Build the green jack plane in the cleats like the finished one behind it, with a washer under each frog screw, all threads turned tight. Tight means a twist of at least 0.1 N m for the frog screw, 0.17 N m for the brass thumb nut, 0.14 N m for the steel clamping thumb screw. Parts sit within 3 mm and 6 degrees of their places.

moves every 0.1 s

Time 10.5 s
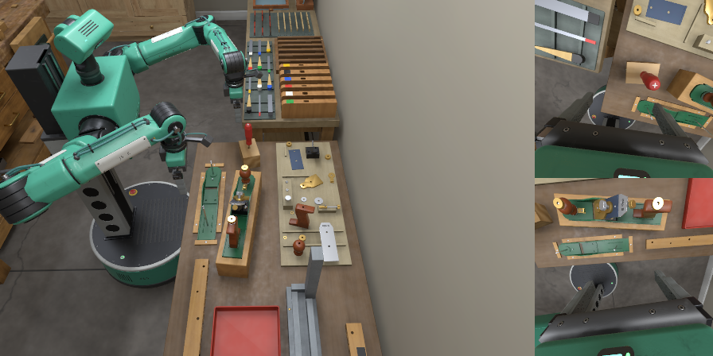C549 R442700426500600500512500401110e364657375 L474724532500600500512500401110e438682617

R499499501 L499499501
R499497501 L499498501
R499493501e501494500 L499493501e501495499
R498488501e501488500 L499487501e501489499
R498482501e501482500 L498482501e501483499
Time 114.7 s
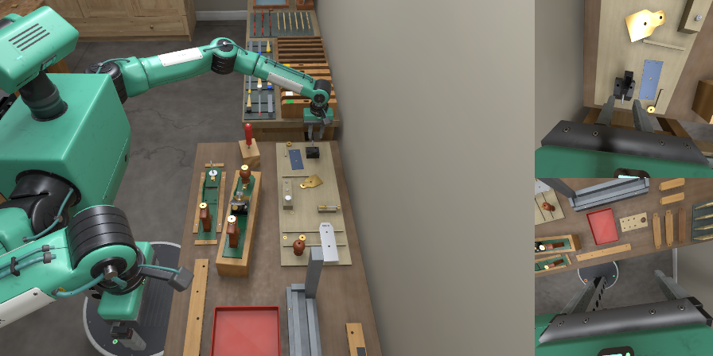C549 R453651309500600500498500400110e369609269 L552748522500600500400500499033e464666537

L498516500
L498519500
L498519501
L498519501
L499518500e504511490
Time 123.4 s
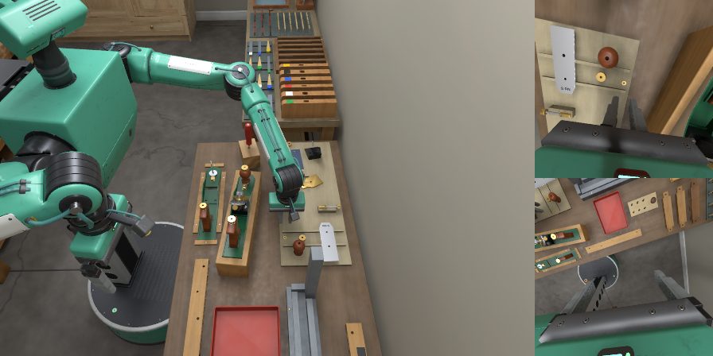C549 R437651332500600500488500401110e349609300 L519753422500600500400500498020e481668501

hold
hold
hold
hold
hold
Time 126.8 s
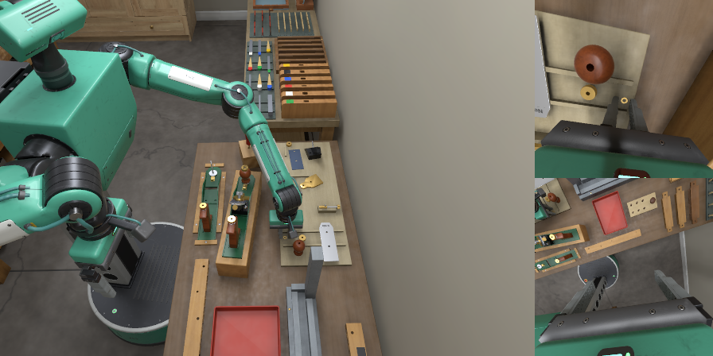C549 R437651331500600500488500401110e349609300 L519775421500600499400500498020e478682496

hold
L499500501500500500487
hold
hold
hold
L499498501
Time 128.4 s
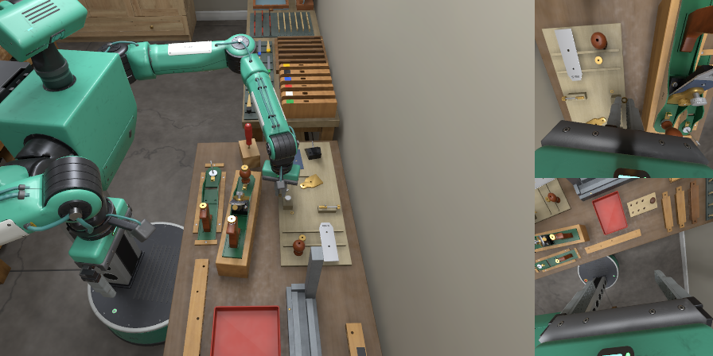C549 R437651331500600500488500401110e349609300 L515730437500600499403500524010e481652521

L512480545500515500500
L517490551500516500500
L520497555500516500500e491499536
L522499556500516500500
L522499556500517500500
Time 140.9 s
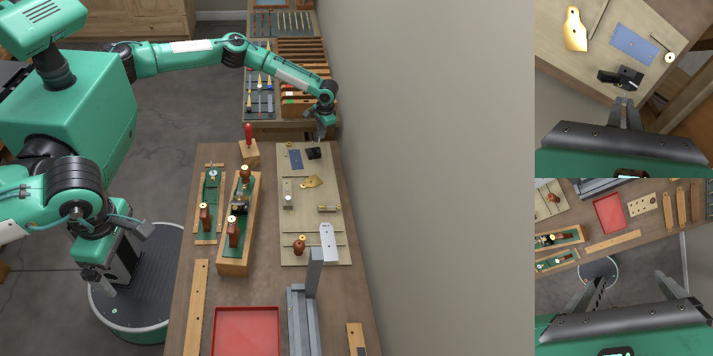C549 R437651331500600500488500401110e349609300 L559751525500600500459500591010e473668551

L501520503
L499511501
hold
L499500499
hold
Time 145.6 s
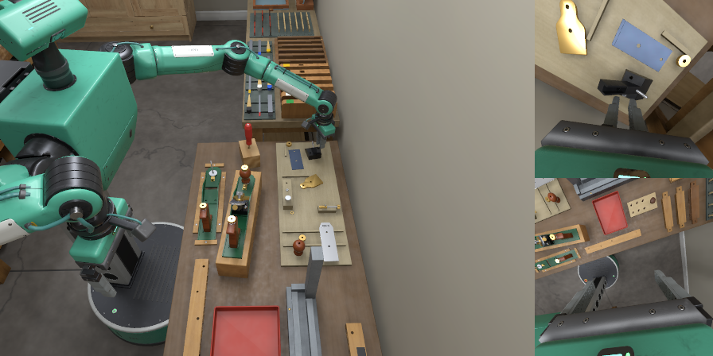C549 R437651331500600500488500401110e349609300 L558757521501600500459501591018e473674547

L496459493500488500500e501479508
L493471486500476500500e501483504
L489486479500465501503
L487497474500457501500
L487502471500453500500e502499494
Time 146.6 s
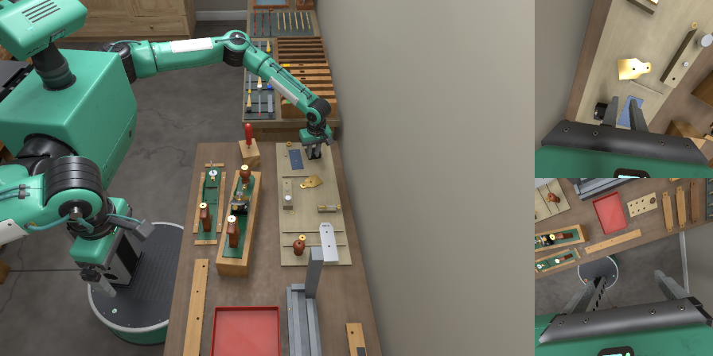C549 R437651331500600500488500401110e349609300 L547750495501600500406501466021e475664547

L487503472500451501500
L486503471500451501500e506501484
L486503470500451500500e505499485
L487503471500451500500e505500484
L487503472499451500500e506501483
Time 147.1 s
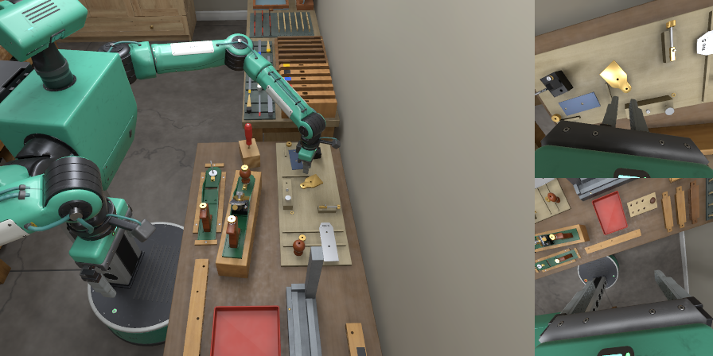C549 R437651331500600500488500401110e349609300 L540752478500600500470500405021e477664540

L487503472499451500500
L486503472500451500500
L486503471500451500500
L487503471500451500500e505501479
L486503471500451500500e505500478
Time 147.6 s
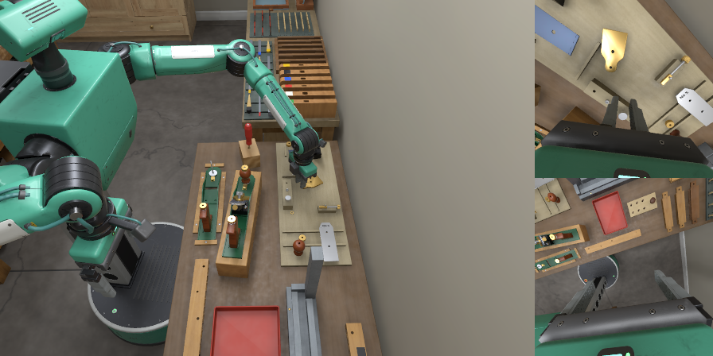C549 R437651331500600500488500401110e349609300 L534754462500600500558500418021e480664531

L487502472500452500500e504500479
L487503472500451500500e503503479
L487504473500453500500e503504478
L487508475499456500500e503506478
L490516481499465500500
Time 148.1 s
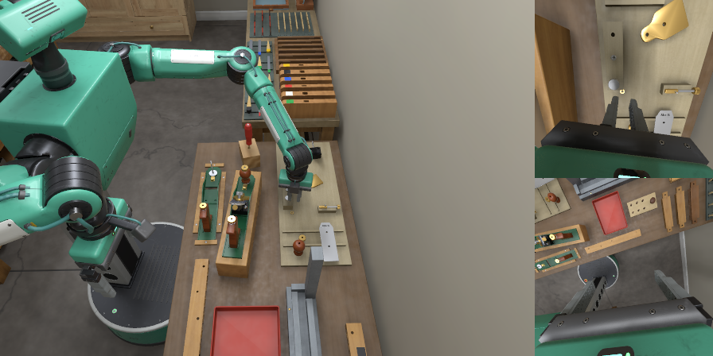C549 R437651331500600500488500401110e349609300 L527758447500600500599500489021e481665520

L495526489500481499500
L498529497500492499500
L499522500
L499512501
L499504501
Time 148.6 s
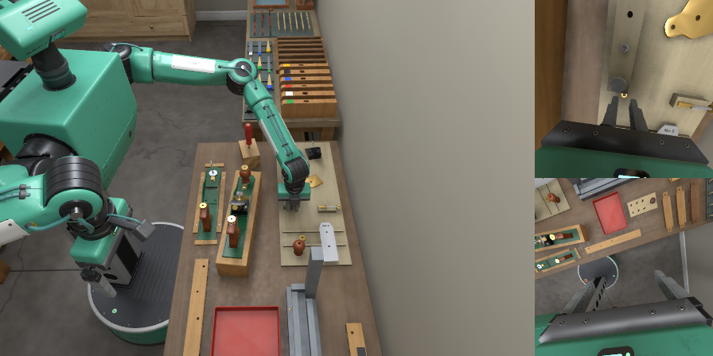C549 R437651331500600500488500401110e349609300 L527769445500600500600500502021e481673516

hold
hold
hold
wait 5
L499508500500500501500
L499516500
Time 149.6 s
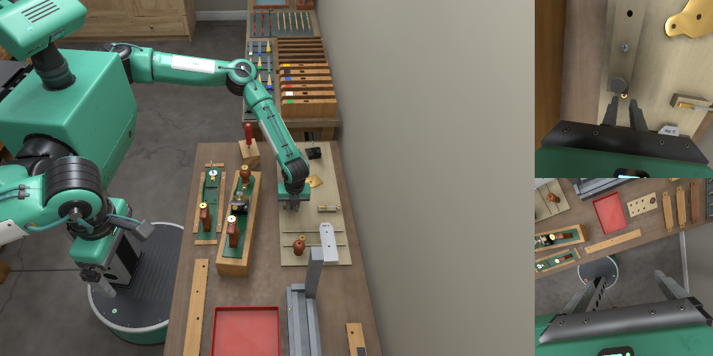C549 R437651331500600500488500401110e349609300 L527770445500600500600500501021e480674515

L499515500
L500508500
hold
L499500501
hold
hold
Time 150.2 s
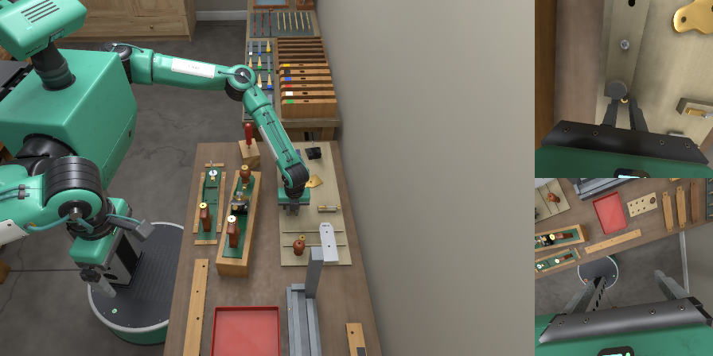C549 R437651331500600500488500401110e349609300 L527775445500600500600500501020e480677513

L499500501500500500487
hold
L499500501
hold
L499493501500500500496e501494499
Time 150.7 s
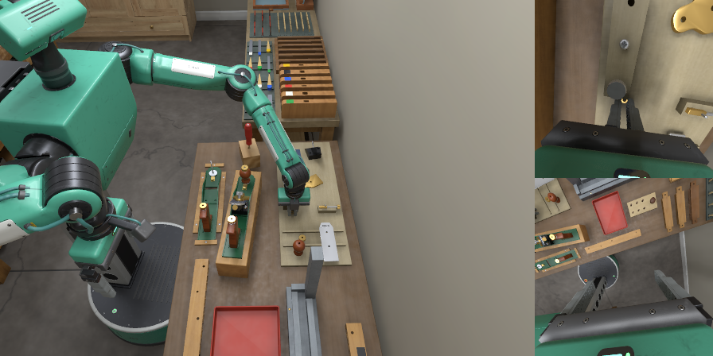C549 R437651331500600500488500401110e349609300 L527775445500600500600500501010e480677513

L499480501500500500504e503486502
L501465503500501500500e503479509
L501455507500503500500e503475514
L503459518500509501500e501477520
L507474533500517501500e498484527
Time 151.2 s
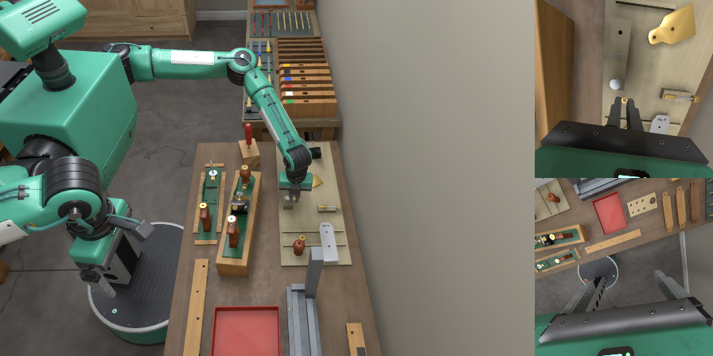C549 R436651331500600500488500401110e349609300 L528757450500600500600500491011e481666520

L511489547499524500500e497493532
L513499555499529500500
L514505560500531500500
L514506559500532500500
L514506560500533500500e490503530
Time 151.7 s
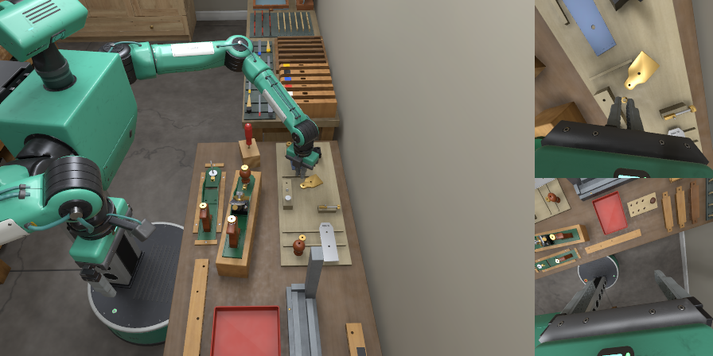C549 R437651331500600500488500401110e349609300 L536758480499600500580500440011e477665540

L514505560500532499500e490503528
L515505561500532499500e489504526
L514505561500533500500e489505523
L513505556500531500500
L512505550500527499500
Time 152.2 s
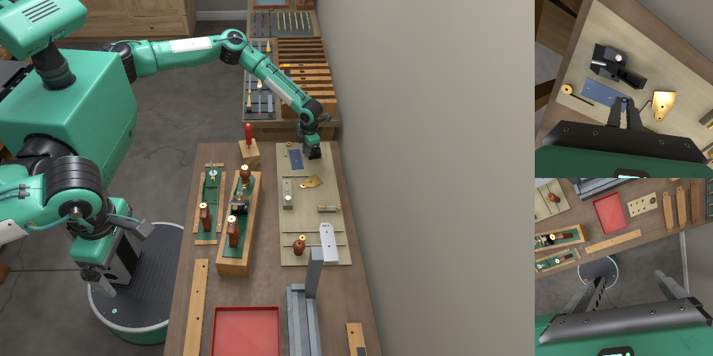C549 R437651331500600500488500401110e349609300 L543761512500600500533500406011e471667555

L508506535500519499500
L503510518500510500500
L501509505
L500503500501501500500
L499500500
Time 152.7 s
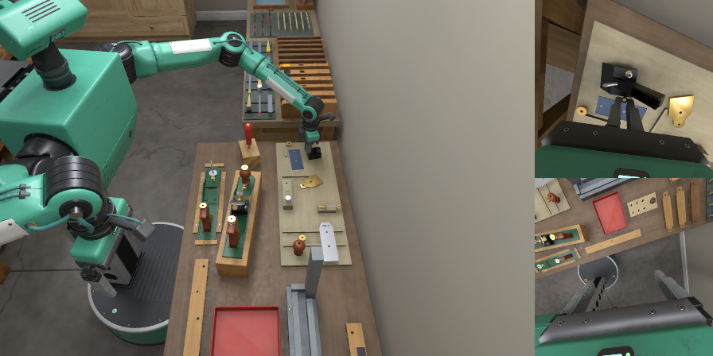C549 R437651331500600500488500401110e349609300 L545764518500600500520500402011e469671557

hold
hold
hold
L499499500
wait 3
L502502501
L505505501499500500500
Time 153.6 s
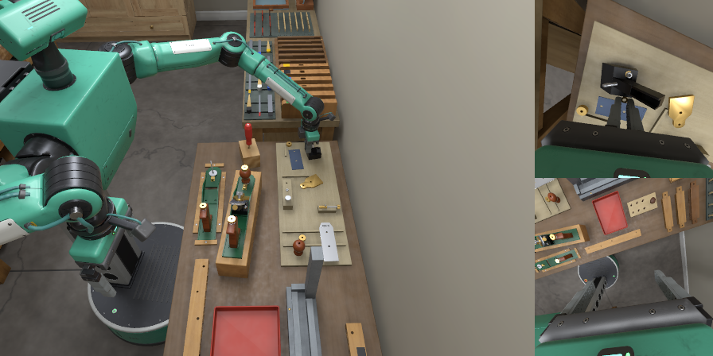C549 R437651331500600500488500401110e349609300 L546765519500600500520500402011e470671556

L504506500
L502505500
L499503500500500500500
hold
hold
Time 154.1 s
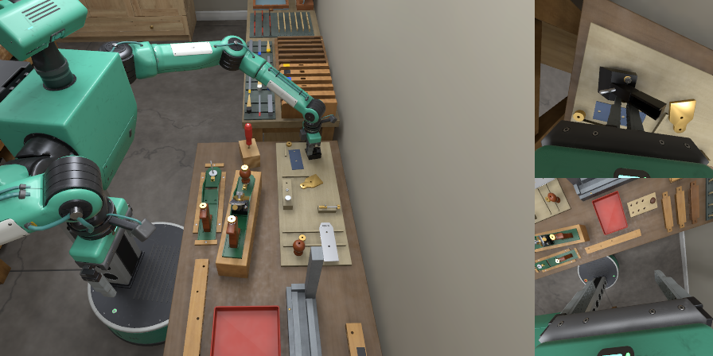C549 R437651331500600500488500401110e349609300 L547767519499600500520500402011e470673554

hold
L499501501
L499502501
L499502500
hold
hold
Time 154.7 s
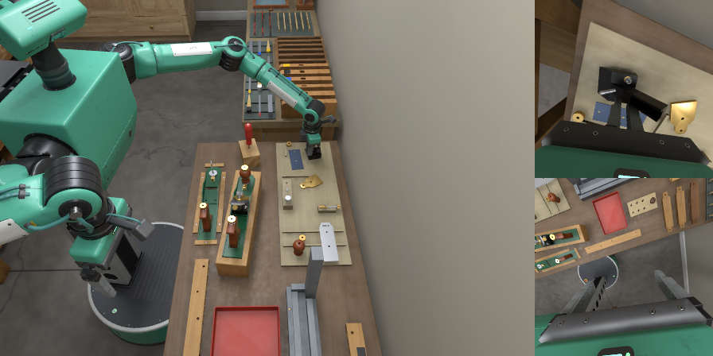C549 R437651331500600500488500401110e349609300 L547768519499600500520500402011e470674554

hold
L499500501500500500510
L499500501500500500508
hold
hold
L499494500
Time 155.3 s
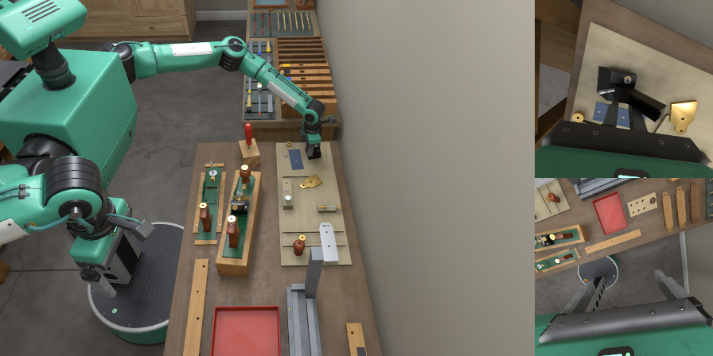C549 R437651331500600500488500401110e349609300 L547768519499600500520500402019e470674554

L498484499e501489502
L493479488
L484483469
L477490456
L475493451e507492488
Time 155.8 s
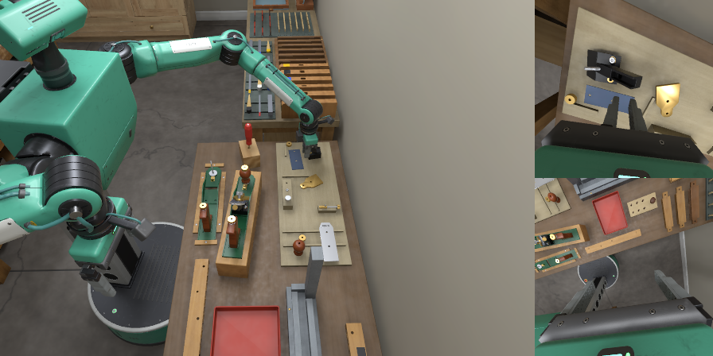C549 R437651331500600500488500401110e349609300 L541761507500600500520500402019e471668555

L474495449500501500505
L474494449
L474495450
L474495450e509496478
L475495453e510496475
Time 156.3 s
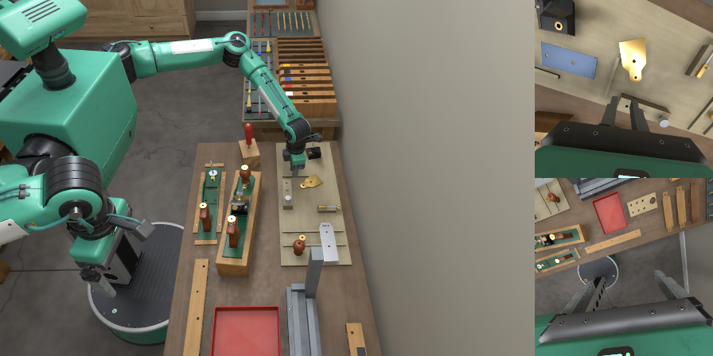C549 R437651331500600500488500401110e349609300 L528759479500600500519500402024e475665546

L480496461e508499478
L486500473
L493506488
L497507497
L499504501
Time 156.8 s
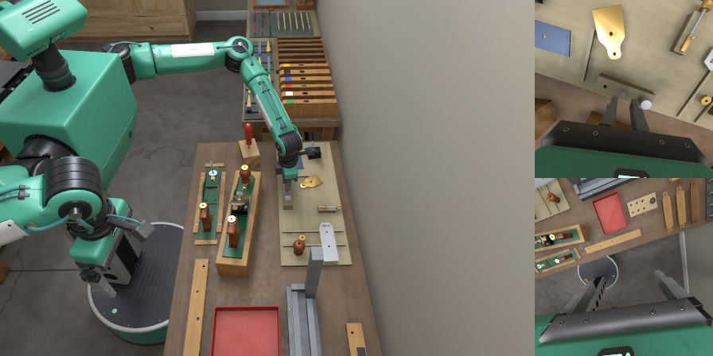C549 R437651331500600500488500401110e349609300 L521760466500600500519500402024e478666539

hold
hold
hold
hold
hold
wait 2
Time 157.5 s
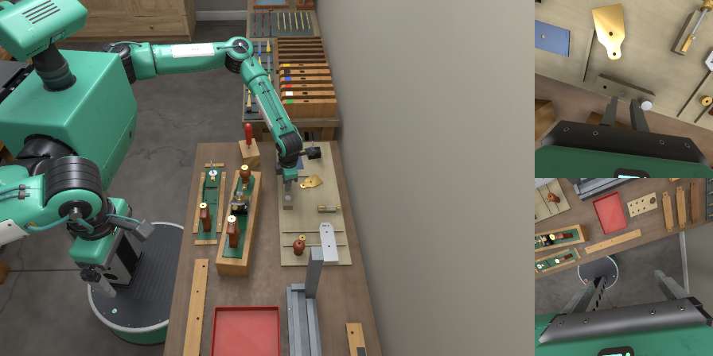C549 R437651331500600500488500401110e349609300 L522760467500600500519500402024e478666539

L498507502500501499500
L498513503
L498514503
L499511502
L500508501
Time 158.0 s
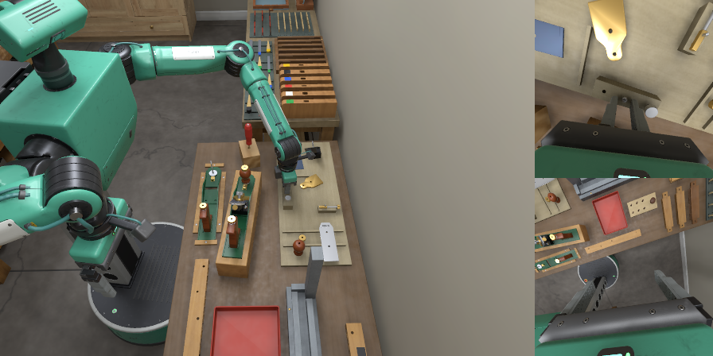C549 R437651331500600500488500401110e349609300 L521766467500600500518500402024e477669538

L499504501
L499501501
L499500501
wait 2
L499499500500500500477
hold
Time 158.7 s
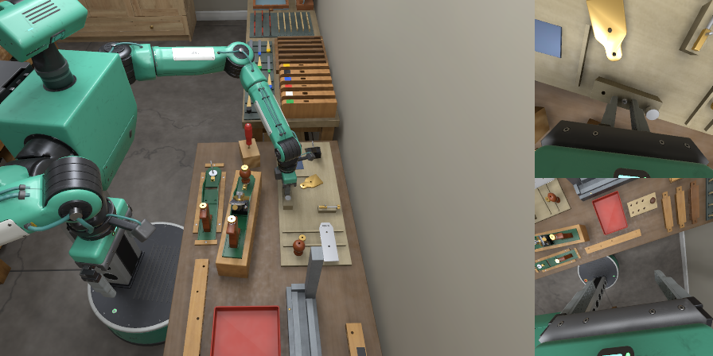C549 R437651331500600500488500401110e349609300 L521767467500600500518500402024e477670538

hold
hold
L499497501
L499486501e500491502
L500473502e500483505
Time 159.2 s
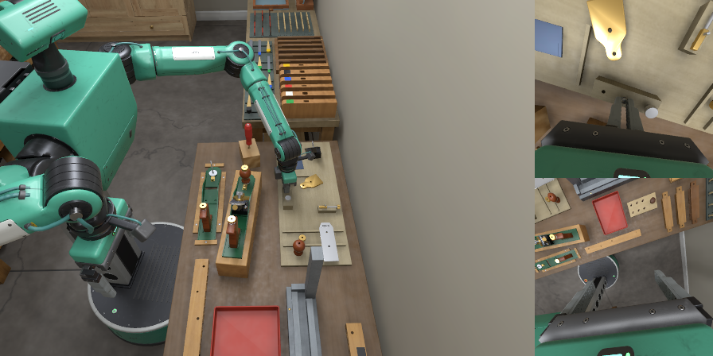C549 R437651331500600500488500401110e349609300 L521765467500600500518500402010e477669538

L501461505e500479508
L503456510e498477512
L509465522e495481517
L515481536
L519497547
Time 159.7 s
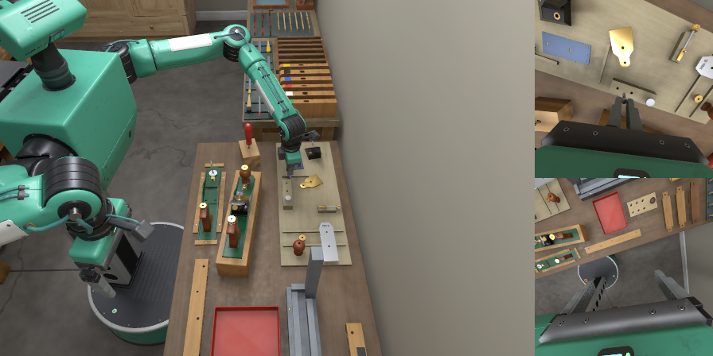C549 R436651331500600500488500401110e349609300 L525748476500600500518500402010e475659547

L523503553500499500500
L524506556e490506521
L523506555e492503516
L523506554
L523506554500499499500
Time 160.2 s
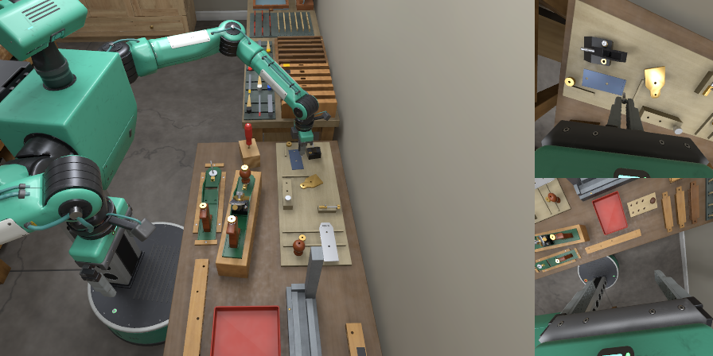C549 R437651331500600500488500401110e349609300 L538751505500600500519500402010e470661558

L520507548
L517505539
L509508523
L503510510
L500507502
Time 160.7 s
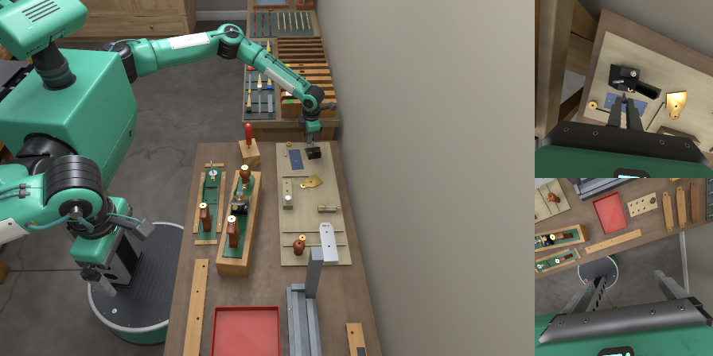C549 R437651331500600500488500401110e349609300 L546756522500600499520499402010e468666561

Le504500495
hold
hold
hold
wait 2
L499499499
